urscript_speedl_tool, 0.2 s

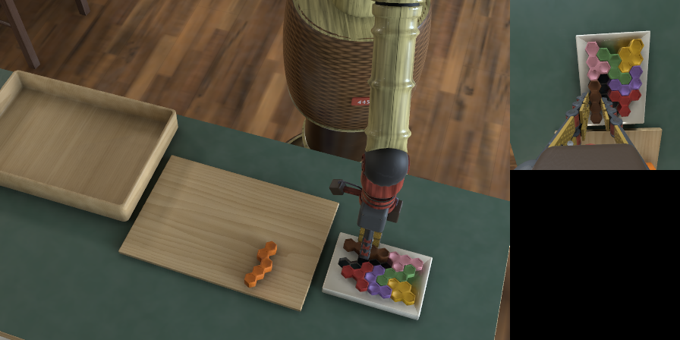R 216 1303 795, -1 100 0, -34 0 -94, 24. Camera 1350, -1 80 61, 100 1 0

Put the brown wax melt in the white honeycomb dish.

speedl(in_tool([0.000, -0.001, 0.016, 0.00, 0.00, 0.00]), a=5)
rq_move(227)
